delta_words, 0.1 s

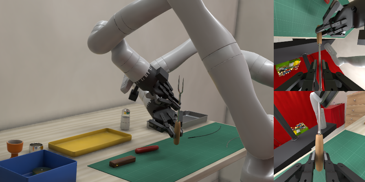R 157 404 1474, 42 40 -81, -90 25 -35, 18. L 137 290 1399, 75 62 25, 11 -48 87, 13. Camera 501, 1 18 98, 100 -7 0

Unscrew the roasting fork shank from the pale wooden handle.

R right 0 tipaway 0 close 18 L right 4 up 4 away 6 tipaway 1 cw 22 tipleft 11
